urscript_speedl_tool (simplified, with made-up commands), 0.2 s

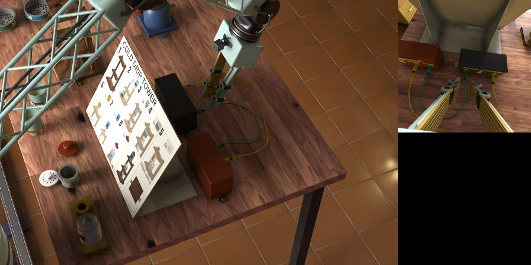R 29 1487 1293, -36 92 -16, -40 0 92, 30. Camera 1578, 0 79 61, 100 1 0

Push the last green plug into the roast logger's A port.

speedl(in_tool([0.033, 0.001, -0.194, 0.00, 0.00, 0.00]), a=5)
rq_move(212)
